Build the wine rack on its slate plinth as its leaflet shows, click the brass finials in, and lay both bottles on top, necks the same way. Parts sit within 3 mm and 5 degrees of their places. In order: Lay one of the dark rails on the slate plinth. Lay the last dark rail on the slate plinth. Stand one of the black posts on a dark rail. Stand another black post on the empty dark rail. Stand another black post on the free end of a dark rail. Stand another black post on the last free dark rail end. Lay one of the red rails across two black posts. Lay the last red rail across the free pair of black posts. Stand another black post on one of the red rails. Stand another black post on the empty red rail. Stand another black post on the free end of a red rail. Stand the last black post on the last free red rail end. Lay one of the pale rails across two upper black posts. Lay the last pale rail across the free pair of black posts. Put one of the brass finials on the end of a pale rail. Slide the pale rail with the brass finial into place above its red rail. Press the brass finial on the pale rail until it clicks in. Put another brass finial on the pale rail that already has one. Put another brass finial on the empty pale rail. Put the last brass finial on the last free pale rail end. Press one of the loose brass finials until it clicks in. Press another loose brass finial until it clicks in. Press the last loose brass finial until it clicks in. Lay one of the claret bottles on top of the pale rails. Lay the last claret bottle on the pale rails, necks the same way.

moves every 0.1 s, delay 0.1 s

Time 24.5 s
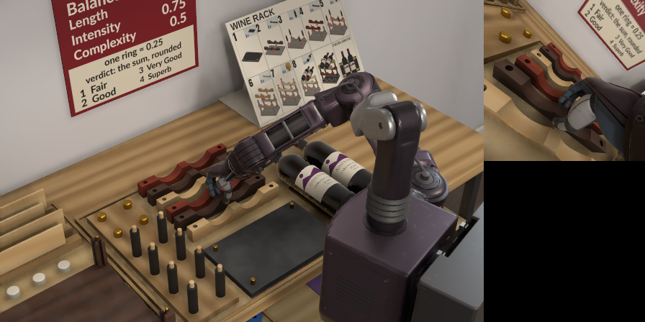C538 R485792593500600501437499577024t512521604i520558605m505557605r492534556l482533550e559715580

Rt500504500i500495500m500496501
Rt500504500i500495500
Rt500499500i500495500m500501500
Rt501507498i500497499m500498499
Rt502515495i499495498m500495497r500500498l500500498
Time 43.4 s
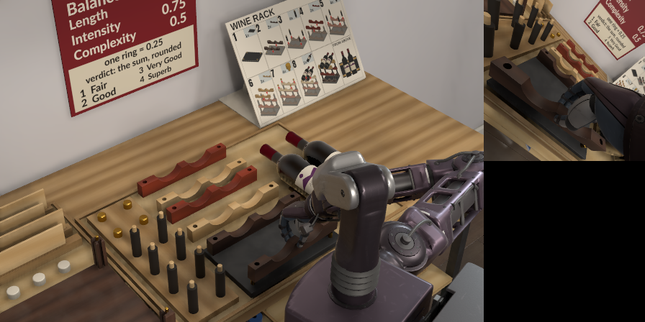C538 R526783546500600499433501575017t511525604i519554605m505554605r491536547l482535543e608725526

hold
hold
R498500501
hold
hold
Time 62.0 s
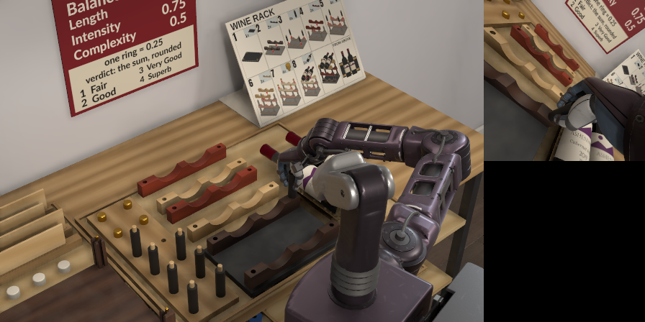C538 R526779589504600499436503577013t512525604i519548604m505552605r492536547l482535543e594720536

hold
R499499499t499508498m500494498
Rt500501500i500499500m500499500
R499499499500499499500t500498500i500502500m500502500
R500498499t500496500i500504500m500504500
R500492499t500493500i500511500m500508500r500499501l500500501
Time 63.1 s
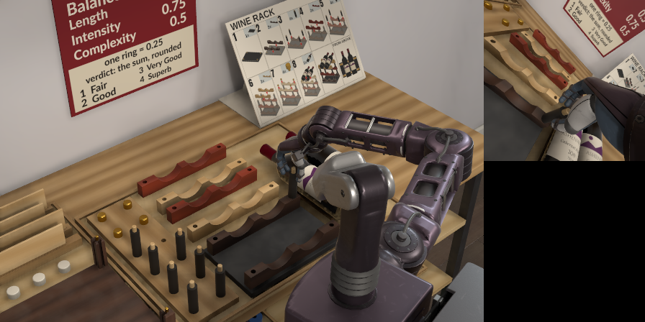C538 R526768589504600499435503576032t512516604i520561605m505562605r492534551l482533546e596719535

R485481484500496501500
R476492474500493501500
R467500464500490501500r500500502l500500501
R462504459499489500500
R459506456499488501500
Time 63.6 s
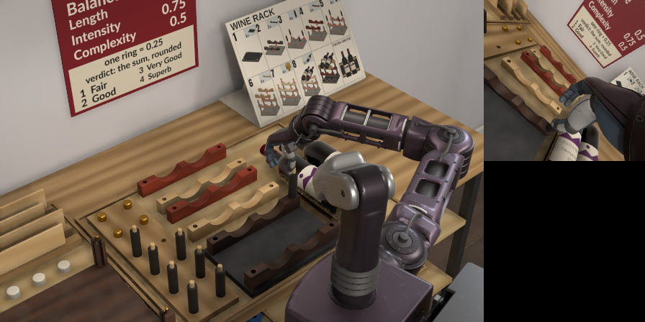C538 R516762578503600500428502569032t513516604i520562605m506562605r492534554l482532550e593718537

R459507456500488501500e480494508
R460506456500488501500
R460505455500488501500
R459506455499488501500
R459506455499488501500
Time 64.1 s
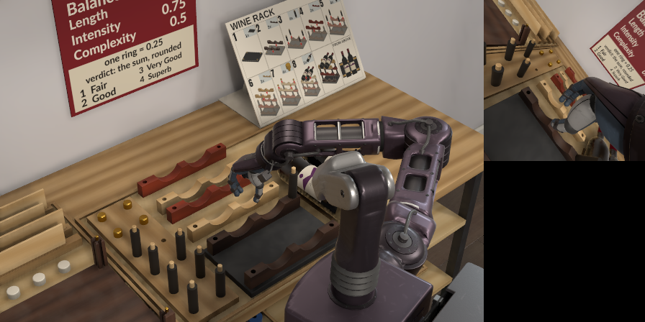C538 R497765557502600500416502554032t513516604i520562605m506562605r492534555l482532550e581715541

R460506456500488501500
R461506457500489501500e461494507
R466507463500490501500
R472508469500492501500
R483511480500495501500
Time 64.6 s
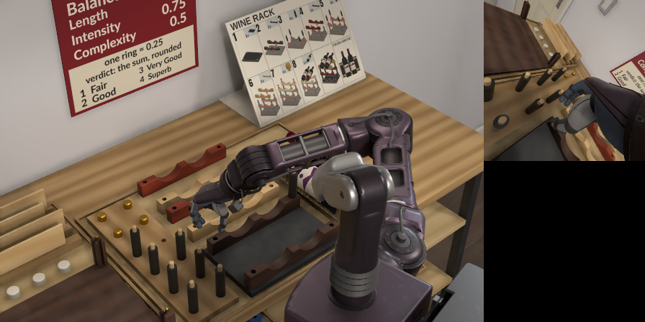C538 R478768538501600500407501538032t513516604i520562605m506562605r492534555l482532550e564713544

R492511489
R498508496499499500500
hold
hold
hold
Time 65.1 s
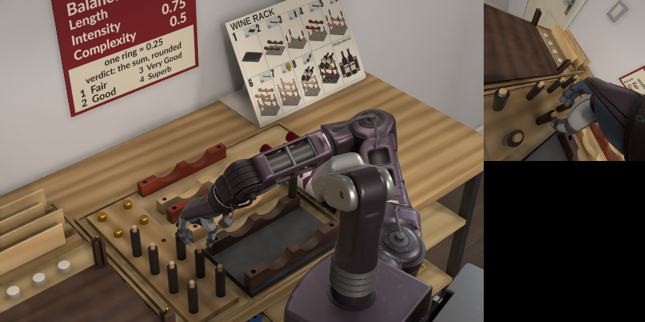C538 R475772534501600499406501534032t513516604i520562605m506562605r492534555l482532550e561715545

hold
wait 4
R501506500501500501500
R501513500
R501523500501500501500
R499528499
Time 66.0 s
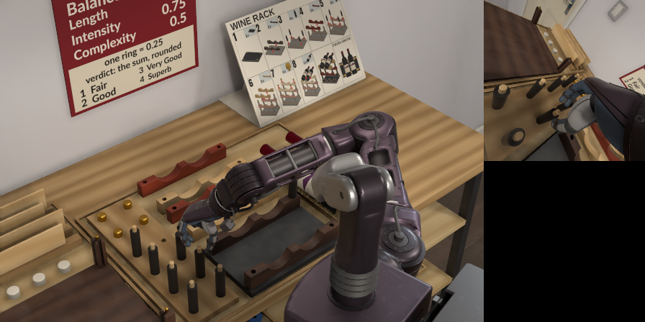C538 R476776534500600500406500534032t513516604i520562605m506562605r492534555l482532550e561717545

R499530499
R500526498t500505500i500495500m500495500
R500519499
R500512498t500505500i500495500m500495500
R500506499t500504500i500495500m500495500
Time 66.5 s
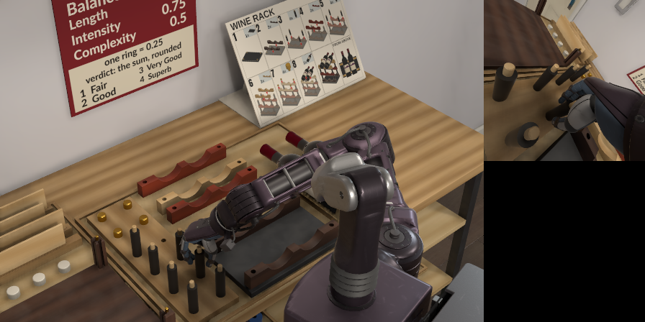C538 R475787534500600500406499534023t513521604i520557605m506557605r492534555l482532550e559723545

Rt500504500i500495500m500495500
Rt500504500i500495500m500495500
Rt500504500i500494500m500495500
Rt500499500i500494500m499500500
Rt500505499i500498499m500498499
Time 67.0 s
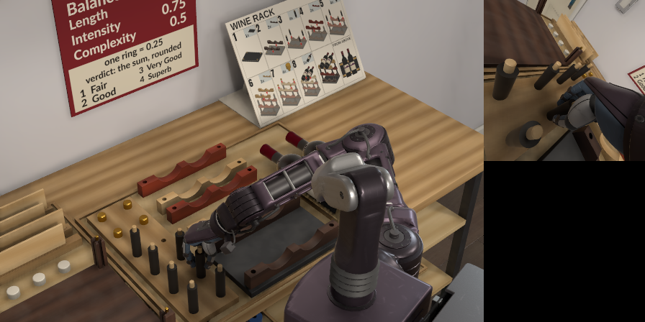C538 R475788534499600500406499534016t513523605i520551606m505552606r492534555l482532550e559723545

Rt501511497i499497498m500496498r500500498l501501498
Rt501514496m500495498
Rt501512497i499496499r500500497
R500495499i499494498m499494498l500500498
R500489499r500500498l500500498
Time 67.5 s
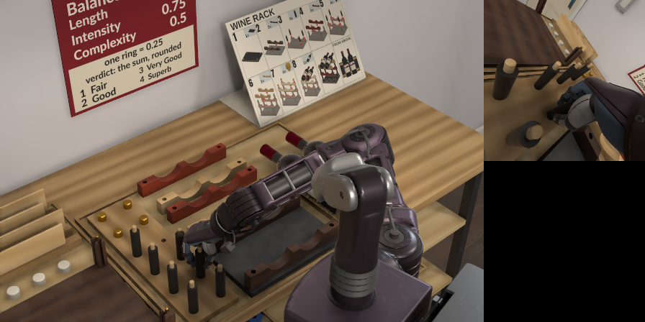C538 R475788534500600500406499534014t513525604i520552606m505553605r492534553l483533548e559723545

R502482500500501500500t501511497r499500498
R507479501500502500500t501512496r499500498l500500498
R517480506500504500500r500500498
R532484512500506500500r500500498l500500498
R544488517500509500500t501512497r500501498
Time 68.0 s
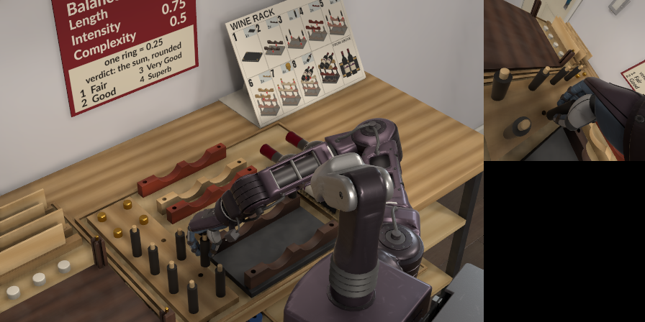C538 R481779537499600500408499539014t513525604i520551605m505552605r492534550l482533545e567720544

R551490519500511500500e554497487
R554490520500511499500m500494497r500501498l500501499
R554489520500511499500
R553490520500511499500t501513496i499493498m500493497r500501499l500501499
R554489521500512500500t501515495l500501499
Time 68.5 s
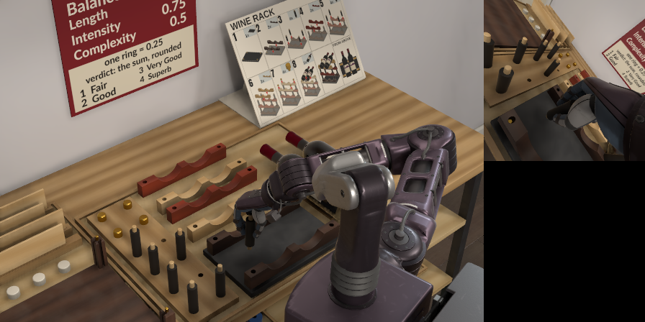C538 R507775547500600500416500555014t513525604i520551605m505552605r492535547l482534544e593720536

R554489522500512500500m500492497
R554489522500511499500
R553490521500511499500i499492498
R552490521501511499500e534511466
R549491519501511500500
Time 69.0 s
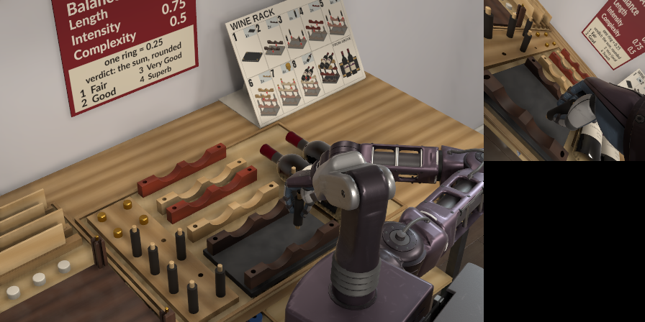C538 R533770558500600501428500570013t513525604i520551606m505552605r492536547l481535543e614724521

R542492517500509500500
R532499512500507499500
R520509508500504499500
R510516504
R503517502500501500500
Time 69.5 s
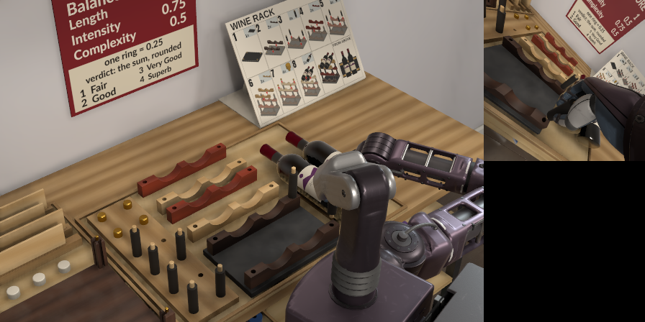C538 R548771564500600501436500577013t513525604i520551606m505552605r492536547l481535543e621726512

R499512500
R498507499
hold
R499500499
hold
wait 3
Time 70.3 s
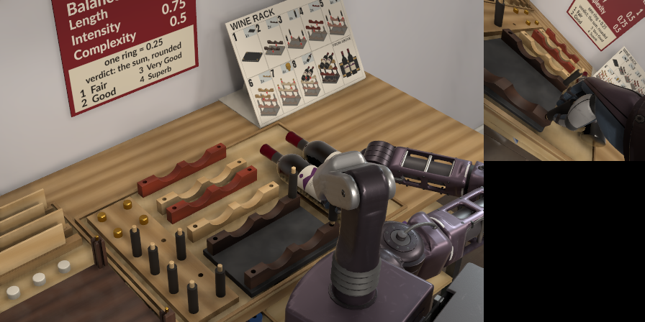C538 R548774564500600501436499577013t513525604i520551606m505552605r492536547l481535543e621726512

R498500500
hold
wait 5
R498500500
R498502500
R498503500501500500500
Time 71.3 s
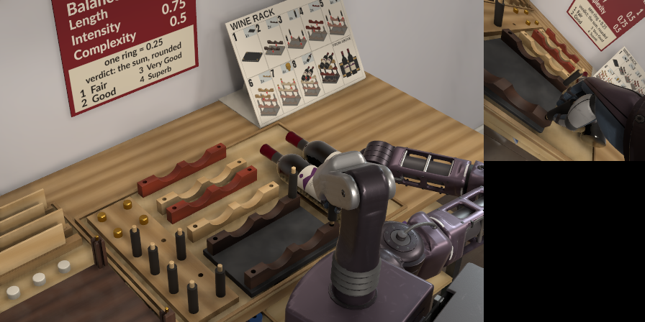C538 R547775564500600501436499577013t513525604i520551606m505552605r492536547l481535543e620726513

R499504500
R499503499i498492497
R499502499
R499502499
R499502500t501513496i499493497m500493497
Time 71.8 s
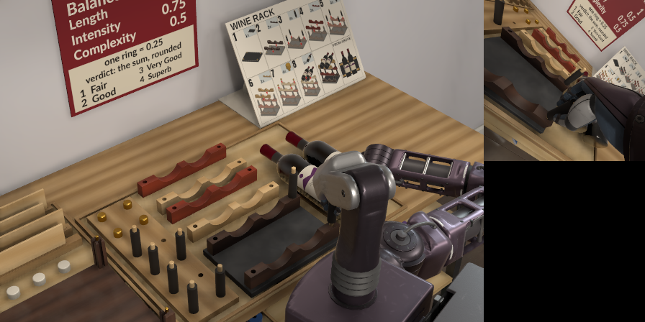C538 R547776564500600502436499577013t513525604i520550605m505552605r492536547l481535543e621726513

R499503500t501510497i499494498m500495498
R499504499e498504501
R499506499
R499506499t501511497
R499505500
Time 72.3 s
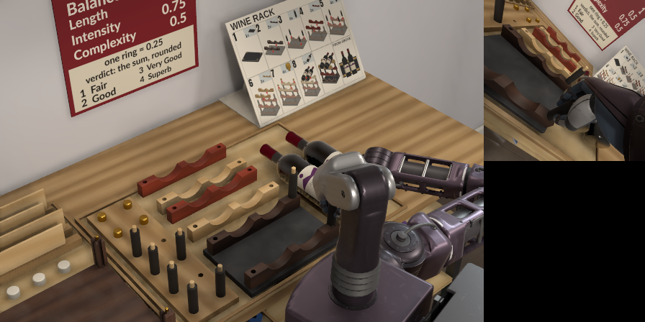C538 R547779564500600502436499577014t513524604i520550605m505552605r492536547l481535543e620727513

hold
hold
R499500499
hold
Rt501508498i499496498m500496498
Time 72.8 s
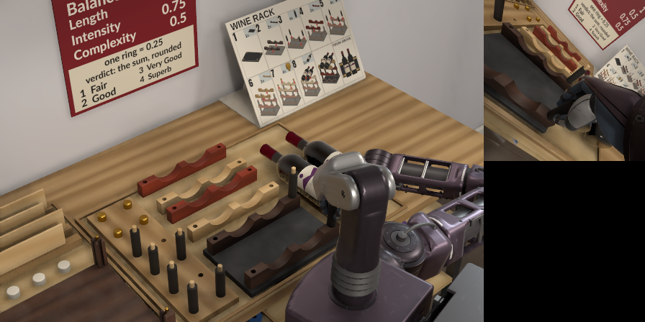C538 R547779564500600502436499577014t513524604i520550605m505552605r492536547l481535543e620726513

Rt500503500i500499500m500499500
R499499499t500499500i500501500m500501500
Rt500497500i500503500m500503500
R499498500t500495500i500505500m500505500
R499492500t500491500i500512500m500510500r500500501l501498502
